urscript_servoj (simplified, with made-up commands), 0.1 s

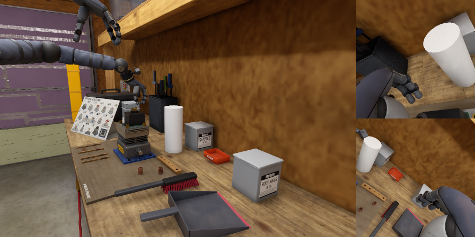R joints 126 8 -83 97 -90 97 -91, 435 73 573, 0 0 -100, 100 0 0, 96, tips 15 -12 123, 21 106 124, 4 106 125, -13 107 122, -28 104 102. L joints 99 47 -112 62 76 -50 46, 710 435 307, 0 0 -100, -93 -37 0, 24, tips 15 -30 123, 23 -69 124, 6 -69 124, -10 -40 62, -21 -40 56. Torso joints 887. Base. Camera 291 -642 482, 52 83 -23, 85 -53 1
right: servoj([2.1986, 0.1356, -1.4441, 1.6968, -1.5730, 1.6960, -1.5815])
right: rq_move(0)
right: set_thumb([0.015, -0.012, 0.123])
right: set_index([0.021, 0.106, 0.124])
right: set_middle([0.004, 0.106, 0.125])
right: set_ring([-0.013, 0.107, 0.122])
right: set_little([-0.028, 0.104, 0.102])
left: servoj([1.7218, 0.8283, -1.9542, 1.0839, 1.3340, -0.8776, 0.8033])
left: rq_move(193)
left: set_thumb([0.015, -0.030, 0.123])
left: set_index([0.023, -0.069, 0.124])
left: set_middle([0.006, -0.069, 0.124])
left: set_ring([-0.010, -0.040, 0.062])
left: set_little([-0.021, -0.040, 0.056])
set_torso([0.887])
set_base([0.000, 0.000, 0.0000])

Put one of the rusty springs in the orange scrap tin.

right: servoj([2.1960, 0.1367, -1.4460, 1.7013, -1.5754, 1.6937, -1.5781])
left: servoj([1.7661, 0.8227, -2.0076, 1.2309, 1.2285, -0.9492, 1.0600])
left: rq_move(188)
left: set_thumb([0.015, -0.031, 0.124])
left: set_index([0.023, -0.068, 0.124])
left: set_middle([0.006, -0.068, 0.124])
left: set_ring([-0.010, -0.041, 0.064])
left: set_little([-0.021, -0.039, 0.059])
set_torso([0.889])
